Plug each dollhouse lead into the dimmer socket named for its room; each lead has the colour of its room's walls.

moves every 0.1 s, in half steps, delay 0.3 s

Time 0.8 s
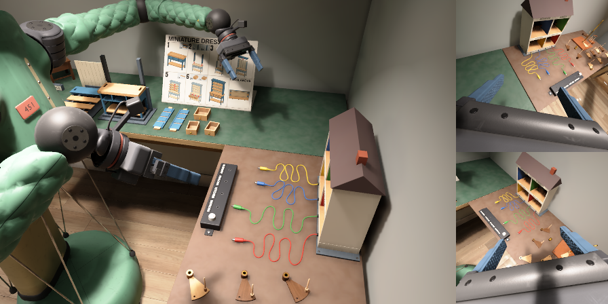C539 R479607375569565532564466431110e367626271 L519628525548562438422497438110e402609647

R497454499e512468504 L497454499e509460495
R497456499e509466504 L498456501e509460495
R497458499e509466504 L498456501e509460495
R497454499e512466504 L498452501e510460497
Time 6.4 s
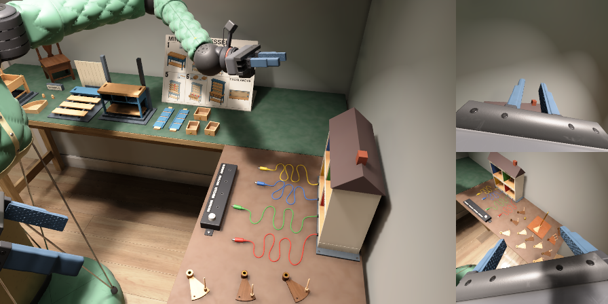C539 R454584317572565522554466423110e328601230 L538585451587481455453495412030e429581587

L536604532517472536500
L528606530519474540500e540490462
L519608528520478541500e541486459
L511610526521480543500
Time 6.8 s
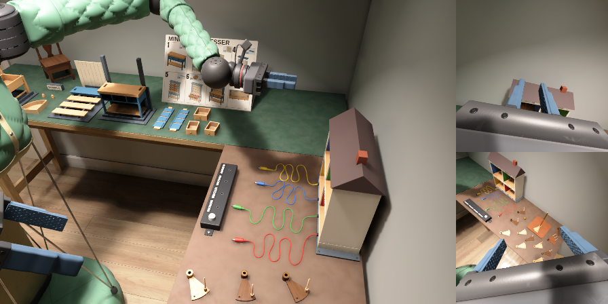C539 R454584317572565522554466423110e327601230 L548606459598506479479497402030e436580581

L503610524522484545500
L496614521523486549500
L488610519521488550500
L482608516520492553500e542496449
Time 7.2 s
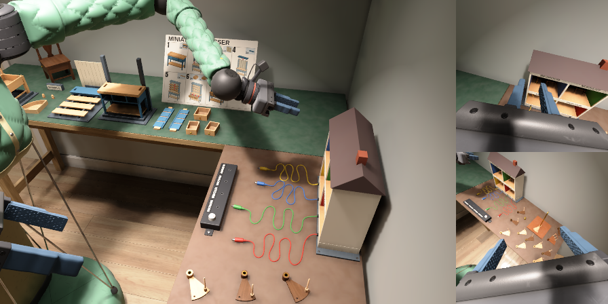C539 R454584317572565522554466423110e328601230 L553630464593537497494508401030e443578575

L475602513519494554500e540494450
L468594510518496552500
L464588506514498554500
L461580505513500556500
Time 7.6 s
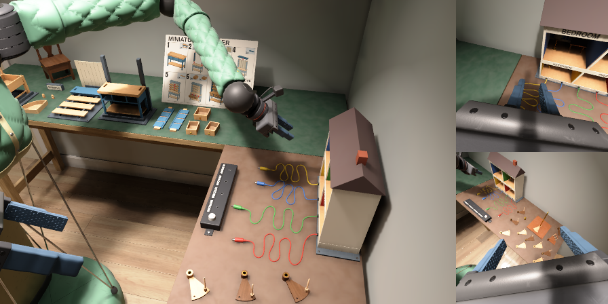C539 R454584317572565522554466423110e327601230 L550654468573568512495523403030e449577567

L459570501508500556500
L456562496506500557500
L457550491501500556500
L458538485497500553500e529528447
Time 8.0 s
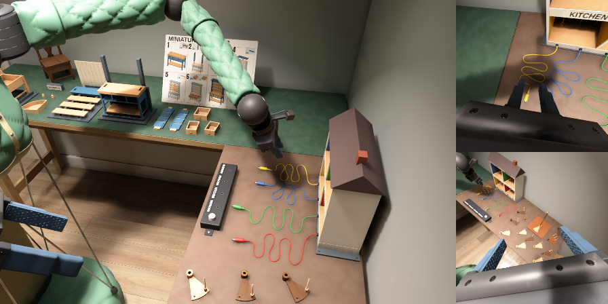C539 R454584317572565522554466423110e327601230 L543673469540589521485529405030e456578558

L462528479493500554500e530528445
L468516475489498551500e526532447
L477504474486498543500e520534455
L487494475486496534500
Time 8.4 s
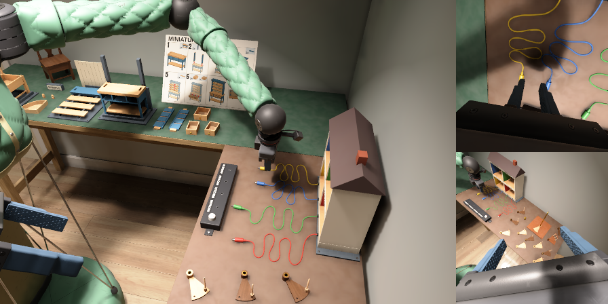C539 R454584317572565522554466423110e327601230 L534684466501598521474521406030e461582549

L491492482488496523500
L496492489492496514500
L498494497497498507500
hold
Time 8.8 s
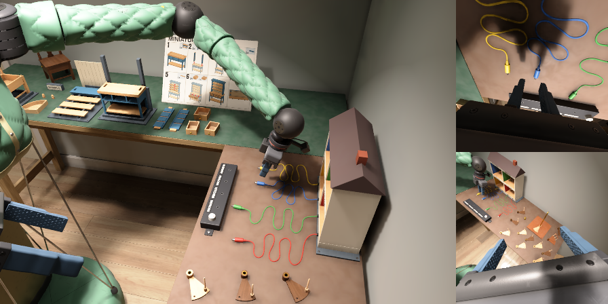C539 R454585317572565522554466423110e327601230 L530685460471595512473503404030e465587542

hold
hold
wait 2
L497496502
hold
